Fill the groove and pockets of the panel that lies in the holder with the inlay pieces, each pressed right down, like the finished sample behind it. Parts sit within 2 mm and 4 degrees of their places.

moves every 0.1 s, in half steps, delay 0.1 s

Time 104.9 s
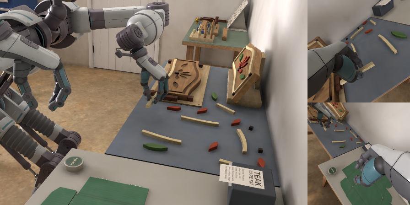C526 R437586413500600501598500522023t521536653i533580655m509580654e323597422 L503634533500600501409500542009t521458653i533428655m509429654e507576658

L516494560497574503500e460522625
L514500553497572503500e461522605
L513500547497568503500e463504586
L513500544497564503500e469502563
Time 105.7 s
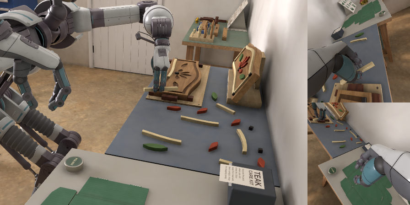C526 R437586413500600500598500522023t521536653i533580655m509580654e324597422 L508632555499600499489500599009t521458653i533428655m509429654e493582694

L511502543502570504500
L512502546502574504500e511528480
L510502544502576504500e516520471
L510502544503576503500e519516464
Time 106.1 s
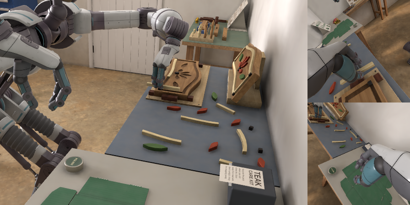C526 R437586413500600500598500522023t521536653i533580655m509580654e324597422 L510632565498600500540501592009t521458653i533428655m509429654e494590694

L512504546504576501500e521512458
L510502547506576502500e520504460
L511502550506576502500e519486461
L511500550506576502500e518482463
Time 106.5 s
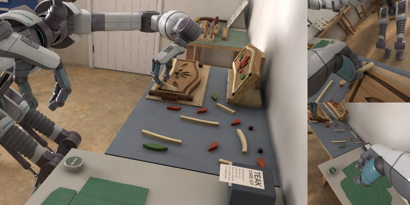C526 R437586413500600500598500522023t521536653i533580655m509580654e324597422 L513633575498600501583501556009t521458653i533428655m509429654e497593687

L512500554504576501500e515486466
L511502556506574499500e510460475
L513504560506570499500e504426485
L513504557506564499500e499416492
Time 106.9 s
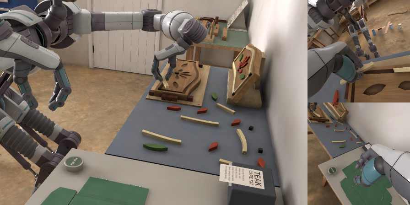C526 R437586413500600500598500522023t521536653i533580655m509580654e323596422 L515633587499600503600501503009t521458653i533428655m509429654e500588682

L509508543506546499500e498438493
L504510527506526499500e498466496
L503510513503512500500e499476494
Le498482499
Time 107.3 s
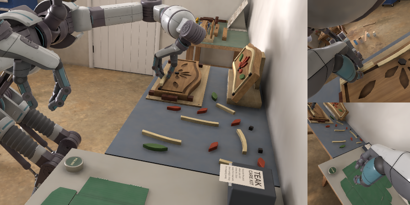C526 R437586413500600500598500522023t521536653i533580655m509580654e323597422 L517635596501600505595501469009t521458653i533428655m509429654e499575681

hold
hold
hold
hold
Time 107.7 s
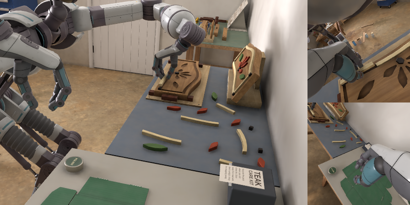C526 R437586413500600500598500522023t521536653i533580655m509580654e324597422 L518635597501600505594501467009t521458653i533428655m509429654e499573681

L502502504503502503500e501486493
L504506508507504504500e500478490
L501506506e502482488
L500510503e499484494
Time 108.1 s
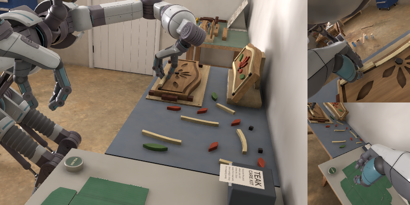C526 R437586414500600500598500522023t521536653i533580655m509580654e324597422 L518636598500600508594503466009t521458653i533428655m509429654e499570680

L500508500e499482494
L500506500e500482497
L498504499e498484496
L500500497e498478493
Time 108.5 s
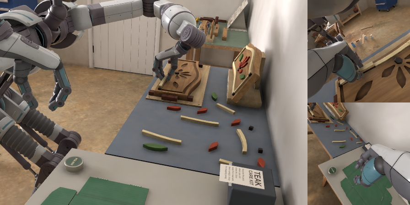C526 R437586413500600500598500522023t521536653i533580655m509580654e324597422 L518638598499600509594504466009t521458653i533428655m509429654e499567679

L500502497
L500504500
L502506501
L500506503
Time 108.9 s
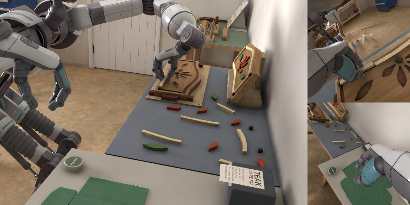C526 R437586413500600500598500522023t521536653i533580655m509580654e324597422 L518638597500600509594503466009t521458653i533428655m509429654e499564678

hold
hold
hold
Lt500495499i500502499m500502499
Lt499500500i500501500m500501500
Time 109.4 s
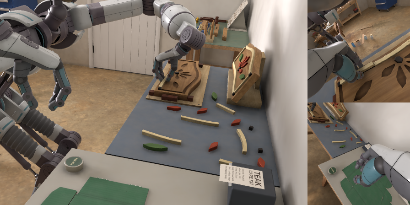C526 R437586413500600500598500522023t521536653i533580655m509580654e324597422 L518639598500600509594503466009t521458653i533428655m509429654e499565678

Lt500501500i500499500m500499500
hold
Lt500501500i500498500m500499500
Lm500498500
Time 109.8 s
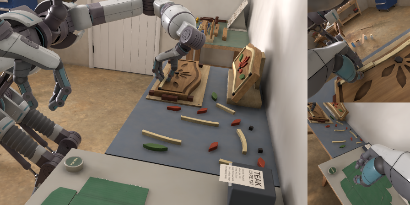C526 R437586413500600500598500522023t521536653i533580655m509580654e324597422 L518639598500600509594503466012t521460654i534427655m510427655e499565678

Lt500504500i500496500m500496500
Lt500503500i500496500m500495500
Lt500501500m500497500
hold
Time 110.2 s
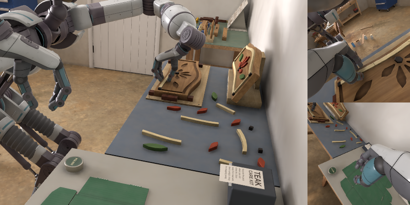C526 R437586413500600500598500522023t521536653i533580655m509580654e324597422 L518639598500600509594503466019t521463654i534423655m510423655e499565678

L500492500497500500500
L500474500494498501500
L511472493492498501500
L528486479489498501500e503496490
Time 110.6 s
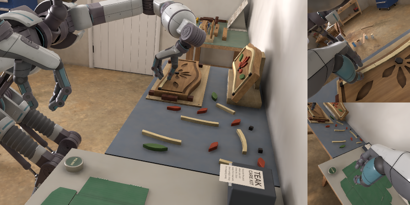C526 R437586413500600500598500522023t521536653i533580655m509580654e324597422 L518635597499600506594503466019t521462654i534422655m510423655e498564679

L529508477489498501500
L517522486
L503524497
L499510502
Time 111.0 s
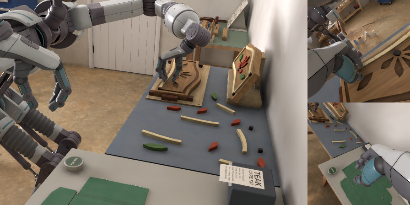C526 R437586413500600500598500522023t521536653i533580655m509580654e323597422 L522638593498600500594502467019t521462654i534423655m510423655e499566677

hold
Li500499500
Lm499500500
R507504504500498500500t500497500i500503500m500503500 L502498501
R517510511500496500500t500493500i500506500m500507500 L501484506
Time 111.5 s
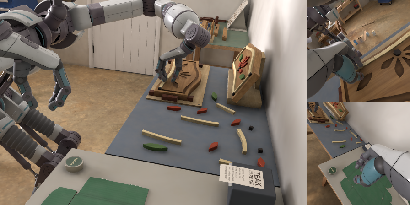C526 R437586413500600500598500522023t521536653i533580655m509580654e323597422 L522638594498600500594501467018t521462654i533423654m509423655e499566678

R533522522500490500500i500507500 L494470529500490500500e483486533
R554534539500482500500 L487464567500474500500e464482572
R569544551498474499500 L480468600500458500500e441490612
R581548559498466499500 L478474619500446500500e425498630
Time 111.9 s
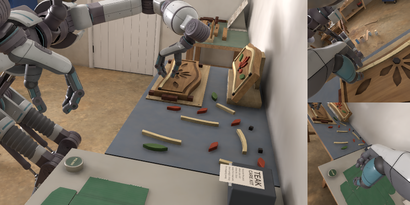C526 R444591418500600501596500529036t521530653i533586655m509586654e327596420 L521632600499600500597501476019t521462654i533423655m509423655e496564685

R584552561500462500500 L475480625499440502500e408504637
R585554560500460500500 L475480625499434502500e397514635
R584556559501456498500 L474482623499430502500e386524629
R584554559501454498500 L474480623499426502500e375526620
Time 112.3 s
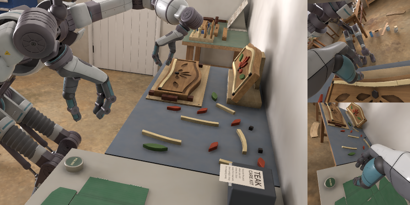C526 R462602431499600499584501554037t521530653i533587655m509587654e340592415 L516627626500600500598500520019t521462654i533423655m509423655e476565714

R584554559501456498500 L474482623499424502500e365530611
R584554559501456498500 L475482619500424500500
R585554557500456497500 L476482617500426500500
R585554557498456499500 L477482616499426502500
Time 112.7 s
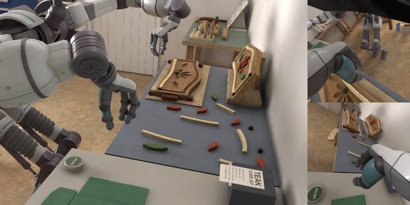C526 R480614444500600500561500579037t521530653i533587655m509587654e361588411 L510623653500600499572500570019t521462654i533423655m509423655e447572738

R585554560500460500500 L476482615499424502500
R585556560501462498500 L476482615500424500500
R578558553501466498500 L476482617500426500500
R567560547500472500500e596498512 L475482619500426500500
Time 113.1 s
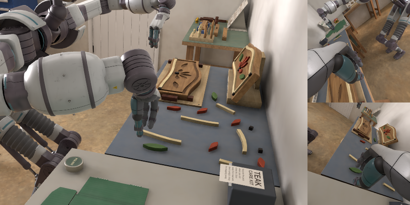C526 R499627457500600500533500594037t521530653i533587655m509587654e386585410 L505619678500600499522501597019t521462654i534423655m509423655e418585751

R549554535498480499500e547496505 L473482621500426500500e378538513
R526540519e533504507 L474480623500428500500e386526507
R506526505500496500500 L470478628502428501500e396528500
R500512500 L470478625503432500500
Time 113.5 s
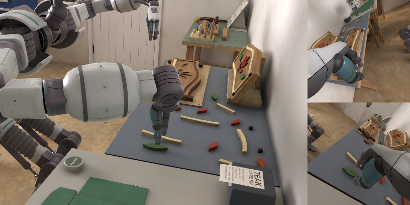C526 R510638465501600500518500598037t521530653i533587655m509587654e401586412 L500615704500600499468501595019t521462654i534423655m509423655e392594754

R501502498 L476480617503442500500
L478484612503452500500e448516494
L483486590501464498500e465514495
L489490558501478498500
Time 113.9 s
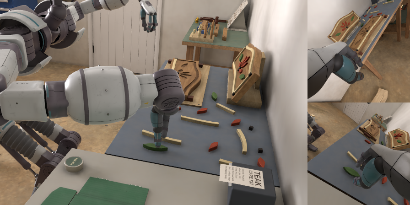C526 R510640465500600500517500598037t521530653i533587655m509587654e402586412 L494611730500600499429500571019t521462654i534423655m509423655e375599753

L494494529503488500500
L500498510
L502500501502500501500
hold
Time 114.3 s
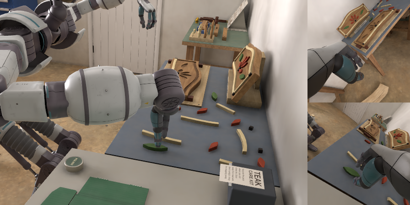C526 R510640465501600500517500598037t521530653i533587655m509587654e402587412 L492609739500600500421501562019t521462654i534423655m509423655e372600752

hold
hold
R489512514
R480528528500502497500t500502500i500498500m500498500
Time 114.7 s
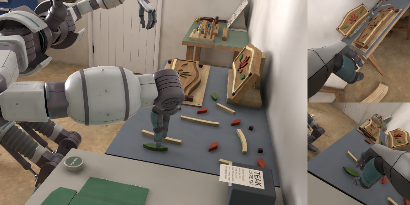C526 R510640465500600500517500598037t521530653i533587655m509587654e402587412 L493609739500600500422500562019t521462654i534423655m509423655e372600753

R483536524
R491534511e493502499
R497532503 Le503502500
R500526500 L500502500
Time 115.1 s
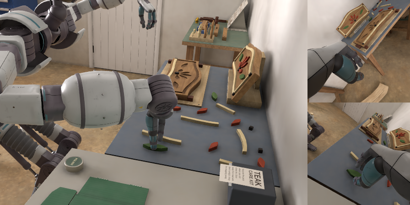C526 R507646469502600500518500598034t521531653i533585655m509585654e399588412 L492609739500600500422500562019t521462654i534423655m509423655e372599753

R500516500
hold
Rt500504500i500496500m500497500
Rt500505500i500494500m500495500
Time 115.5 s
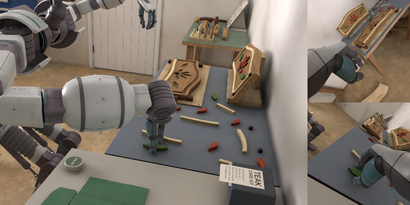C526 R506649469502600500518500598033t522531653i533585655m509585654e399589412 L492610739500600500422500562019t521462654i534423655m509423655e372600752

Ri500494500
Rt500506500i500494500m500495500
Rt500506500i500494500m500495500
Rt500506500i500494500m500495500
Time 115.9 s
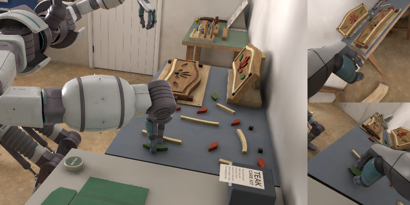C526 R506649469502600500518500598024t522534654i533579655m509580654e399589412 L492609739500600500422500562019t521462654i534423655m509423655e372600752

R502504501502500501500t500503499i500498499m500499500
Rt500507498i500498499m500499499
Rt500510497i499497498m500498498
hold
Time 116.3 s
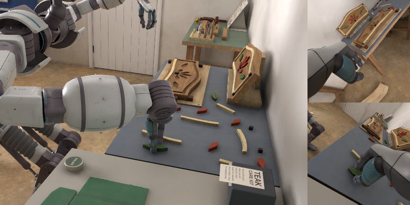C526 R507649469501600500518500598022t522535654i534576655m509578655e399589412 L492609739500600500422500562019t521462654i534423655m509423655e372600753

Rt500510498i499495499m499496499
R499500502t501509498
hold
hold
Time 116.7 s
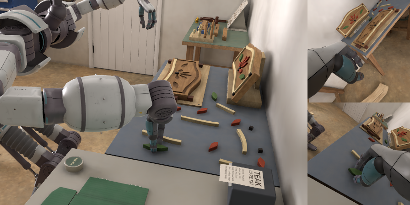C526 R506649469501600500518500598020t521536654i533576655m509578655e399589412 L492609739500600500422500562019t521462654i534423655m509423655e372600753

hold
R501494498
R501488498
R500476500
R500464503
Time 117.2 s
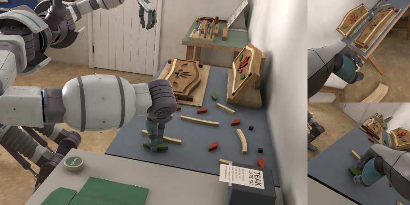C526 R507648469501600500518499598020t521536654i533576655m509578655e399589412 L493609739500600500422500562019t521462654i534423655m509423655e372600752

R503444515500506500500
R506430536499512502500e507476501
R514446571500518503500
R523472604500526503500
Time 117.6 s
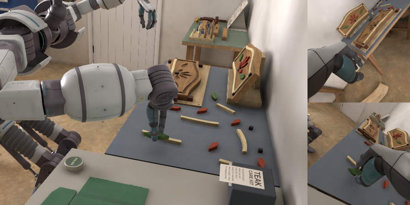C526 R507637473501600500523500597020t521536654i533576655m509578655e400586412 L492609738500600500422500562019t521462654i534423655m509423655e373601753

R526494620502532504500
R528500621502536504500e547486512
R526502620503540503500e550482515
R525500621503542503500e559482520
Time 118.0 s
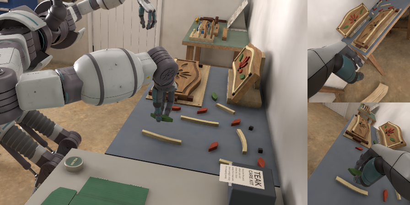C526 R512633497497600501544501590020t521536654i533576655m509578655e410583414 L493609739500600500422500562019t521462654i534423655m509423655e372600753

R525504621503542503500e566488523
R528500621504544501500e571480530 Le500500500
R526502620504546501500e579474539
R525500621506546499500e587474545 Le500492500
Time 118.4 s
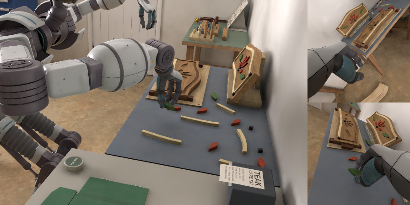C526 R518634523494600504570501572020t521536654i533576655m509578655e424579420 L493610739500600500422500562019t521462654i534423655m509423655e373601753

R525504621506544499500e593482553
R526504622506542499500e599484566 Le500506500
R529498622504542498500e604482578
R525498621504542498500e605482589
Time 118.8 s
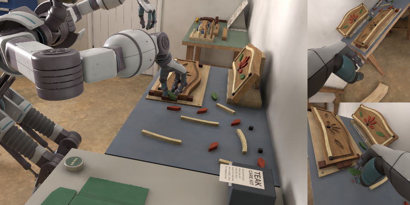C526 R523634549495599509589500546020t521536654i533576655m509578655e445574432 L492610739500600500422500562019t521462654i534423655m509423655e373601753

R522504621504538498500e603488598
R525502621505534497500e599494607
R525506614504530498500e589498606
R521506603504526498500e574496599
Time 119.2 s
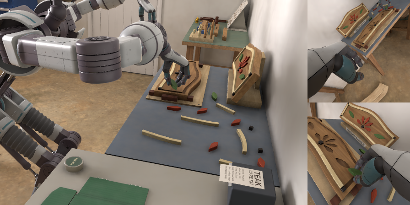C526 R528634576498599514598500519020t521536654i533576655m509578655e467571453 L492610739500600500422500562019t521462654i534423655m509423655e372600753

R513512570501516498500
R505514538500508497500
R503510515501504498500
hold
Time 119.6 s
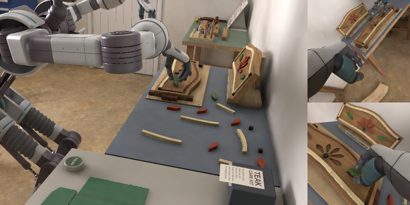C526 R531636592500599515600499506020t521536654i533576655m509578655e478571469 L493610739500600500422500562019t521462654i534423655m509423655e372600753

hold
hold
R500510503498502499500
R500516503498506499500
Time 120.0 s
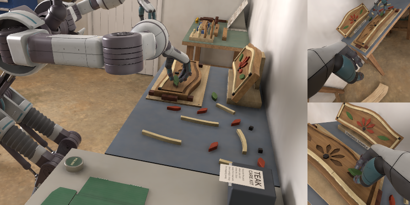C526 R532636592500599516600499505020t521536654i533576655m509578655e479571469 L493609739500600500422500562019t521462654i534423655m509423655e372600753

R499516502
R500512500
R500508497
R499504494
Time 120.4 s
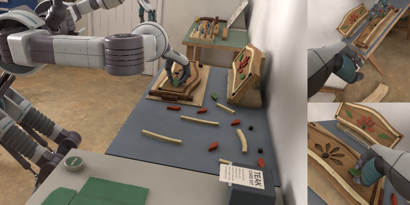C526 R532639593501599515600499502020t521536654i533576655m509578655e480573471 L493610739500600500422500562019t521462654i534423655m509423655e372600753

R499500494
R501500496
hold
hold
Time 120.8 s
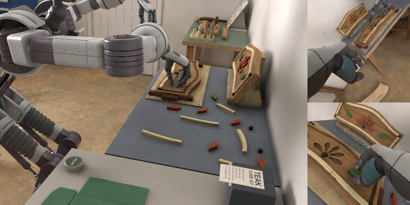C526 R532639592501599515600499502020t521536654i533576655m509578655e479573470 L492609739500600500422500562019t521462654i534423655m509423655e372600753

hold
Rt501504499i500497499m500498499
Rt501500500i500499500m500499500
Rt500499500i500501500m500501500
hold
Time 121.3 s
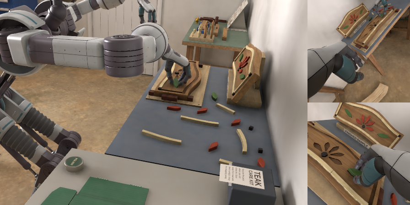C526 R532640592501599515600499502022t522535654i534576655m509578655e479573470 L492609739500600500422500562019t521462654i534423655m509423655e372600753

Rt500499500i500502500m500502500
Rm500502500
Rt500495500i500505500m500505500
Rt500496500i500506500
Rt500498500
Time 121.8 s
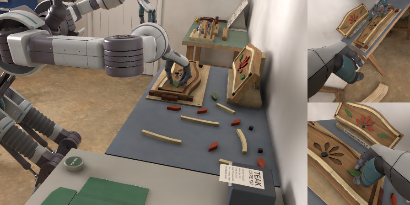C526 R532640592501599515600499502026t521533654i534579655m509581655e479573470 L492610739500600500422500562019t521462654i534423655m509423655e372600753

hold
Rt500501499i500501499
hold
R499492502496500499500t500501500
R499478502490498500500
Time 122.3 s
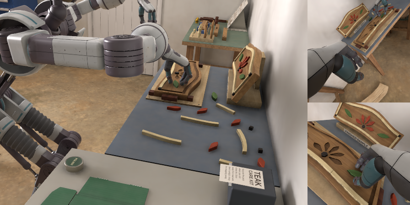C526 R532640592501599515600499502032t521532653i534584654m509584655e479573470 L492610739500600500422500562019t521462654i534423655m509423655e372600753

R485476503484496500500e505458522
R458488504479496501500e509456533
R452504505482498500500e510472529
R475516502
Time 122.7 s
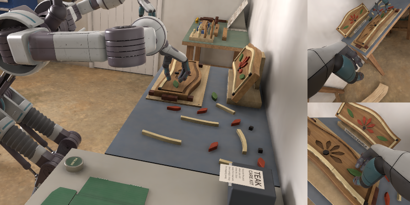C526 R527636592501600505600499505032t521532654i534584654m509584655e480566474 L493609739500600500422500562019t521462654i534423655m509423655e372600753

R494518501496500502500
hold
hold
hold
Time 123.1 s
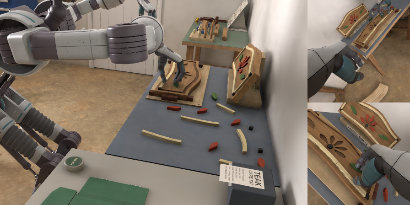C526 R524638592501600500600499505032t522532654i534584654m509584655e481566477 L492609738500600500422500562019t521462654i534423655m509423655e372600753

R501492496
R504480485t500499499
R514476452501506498500e476490460
R520482416501512498500e461492437
